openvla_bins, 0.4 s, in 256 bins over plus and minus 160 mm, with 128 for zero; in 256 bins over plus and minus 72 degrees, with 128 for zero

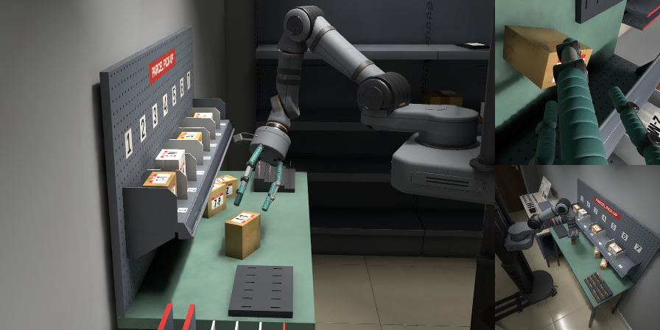R 2 89 1701, -35 84 -41, 58 -15 -80, 81. Camera 706, -1 -96 -29

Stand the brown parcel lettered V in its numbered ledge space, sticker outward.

125 135 125 128 128 128 161
